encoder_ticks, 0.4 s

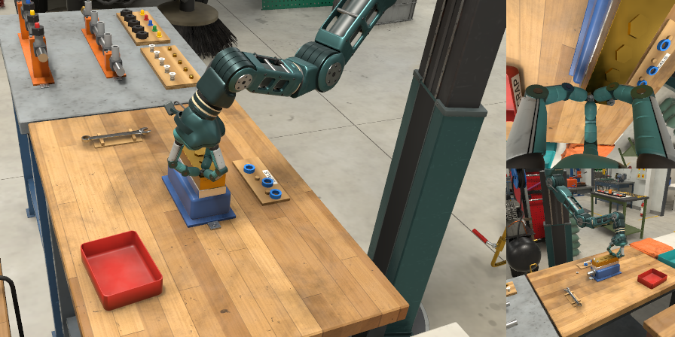R joints -39 41 69 -19 -83 -153, 517 314 115, -11 -8 -99, -98 -14 12, 12, tips 0 -15 135, 12 7 136, -12 7 135. Torso joints 771. Base. Camera 582 1321 807, -14 -82 -55, -99 10 9
1599,2519,2836,1830,1098,309,12,0,-15,135,12,7,136,-12,7,135,771,0,0,2048

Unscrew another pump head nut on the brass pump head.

1590,2623,2628,1667,911,877,14,0,-15,135,14,8,136,-14,8,135,771,0,0,2048
